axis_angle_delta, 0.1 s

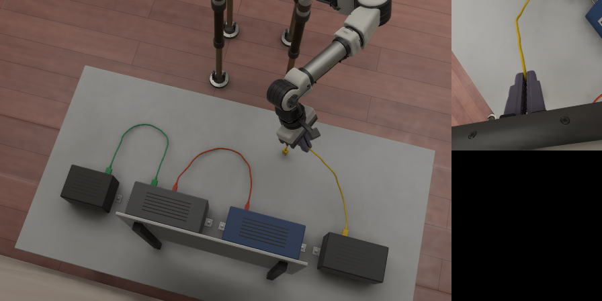R 738 193 161, 25 41 -88, 87 -50 1, 4. Base. Camera 1203 46 1509, -30 -5 -95, -15 99 -1

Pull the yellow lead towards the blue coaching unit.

position: -0.5 2.2 -1.6; rotation: 0.47 -0.30 0.83 1.8; gripper: 0.5
